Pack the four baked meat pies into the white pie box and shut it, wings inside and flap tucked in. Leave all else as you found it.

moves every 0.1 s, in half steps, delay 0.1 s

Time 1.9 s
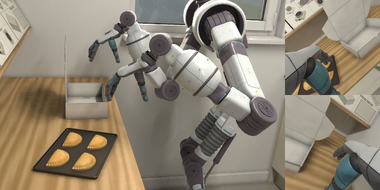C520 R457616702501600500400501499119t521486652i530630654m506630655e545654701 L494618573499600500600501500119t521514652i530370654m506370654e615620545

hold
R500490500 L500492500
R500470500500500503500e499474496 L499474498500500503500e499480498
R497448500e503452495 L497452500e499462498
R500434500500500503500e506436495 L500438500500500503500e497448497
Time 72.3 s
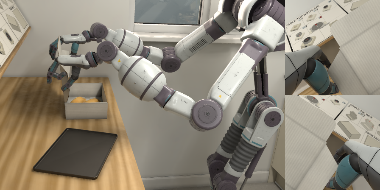C520 R402614681457588482416453472044t523526653i530590655m506590654e547618732 L421612581453589499588546507026t522474654i522410655m509446593e568624548

Rt501500500 Lt502500500
hold
Rt501500500
Rt501500500
L498502504t502500499
R500502497t501500500
hold
L498502504t502500500
hold
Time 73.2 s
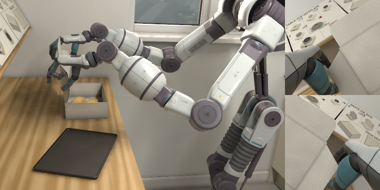C520 R402614681457588483416454472044t521526653i530590655m506590654e548618731 L421612581453589499588546507026t521475653i522410655m509446593e568624548

Rt501500500
Lt502500501
hold
hold
hold
Lt502499500
hold
Rt502500500
hold
hold
Rt502499500
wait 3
Lt503499500
hold
Rt503500501 Lt503500499
hold
R502502496 L502502506
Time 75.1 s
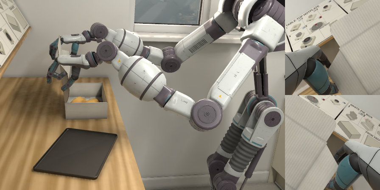C520 R402614681457589483416454472045t521525654i530590655m506590654e548618731 L421612581453588499588547507026t521474653i522410655m509446593e568624548

R517500496t503501500 L514502511
R533500494 L529504517
R544502490 L536504525t504500501
R541500484500498500500t502501500 L534502532502500499500
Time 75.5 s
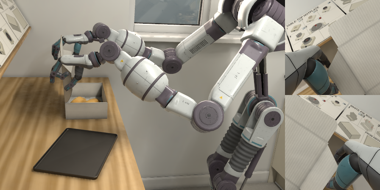C520 R407614680457588483416453472044t522525654i530590655m506590654e551621733 L426612584453588499588547507026t522474652i522410655m509446593e571626548

R536496478498492494500 L526496535506508495500
R528492475494486487500t501501500 L519492536511516491500t502499501
R524488473491480482500t500501500 L512488534516520487500t501499501
R520486471490476478500 L508486535517524483500t500499500
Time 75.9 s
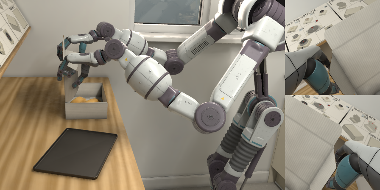C520 R414612675465590476416458466044t523526654i530590655m506590654e551620735 L431611592458590509591542502026t524475654i522410655m509446593e571626547

R511484473487474474500 L502482532520526481500
R500480474486472473500 L497478525523528481500t500499500
R497482477487472472500t500500499i500501500 L494482521525526480500t500499500
R498484478487474472500 L492482519523526481500t500499500
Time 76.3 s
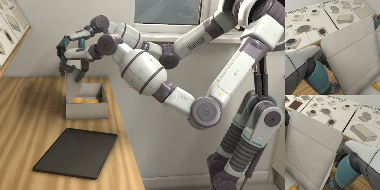C520 R416609669487592463417470453044t521526653i530590655m506590654e542611734 L431607598474592529595530490026t522474654i522410655m509446593e565620545

R510486484488480479500 L504486520519522485500
R524494491490484488500 L518494519515516493500
R540506501493492501500 L537508517507508502500i500499500
R548514508495498509500 L547516513500504510500t501499499
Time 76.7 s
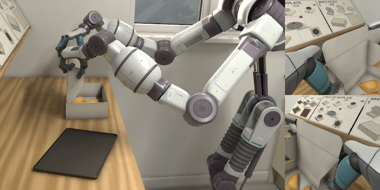C520 R421607667500590456420473446045t521526653i530591655m506590654e540609733 L434606603483590541595527481026t521474654i522410655m509446593e564619544

R553522508496500514500 L550524511499502514500
R550528508496500514500t502500501 L549528509497500515500i500501500
R545534508497500515500 L545534508497500515500t501500500
R542538507497500515500 L540538508497500515500
